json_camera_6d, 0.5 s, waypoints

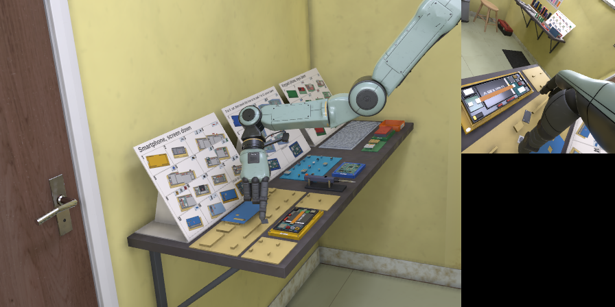R 92 151 1540, 8 96 25, -9 26 -96, 81, tips 19 -13 147, 20 122 149, 8 52 89, -13 49 79. Base. Camera 649, -9 -95 -29
{"arm": {"position": [0.092, 0.151, 1.540], "rotation": [0.992, -0.059, -0.108, -0.090, 0.257, -0.962], "gripper": 0.081, "thumb": [0.019, -0.013, 0.147], "index": [0.020, 0.122, 0.149], "middle": [0.008, 0.052, 0.089], "ring": [-0.013, 0.049, 0.079]}, "base": [0.000, 0.000, 0.000]}

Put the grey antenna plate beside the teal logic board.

{"arm": {"position": [0.093, 0.155, 1.541], "rotation": [0.940, 0.013, -0.341, -0.332, 0.267, -0.905], "gripper": 0.057, "thumb": [0.019, 0.005, 0.149], "index": [0.020, 0.108, 0.150], "middle": [0.008, 0.052, 0.089], "ring": [-0.013, 0.049, 0.080]}, "base": [0.000, 0.000, 0.000]}
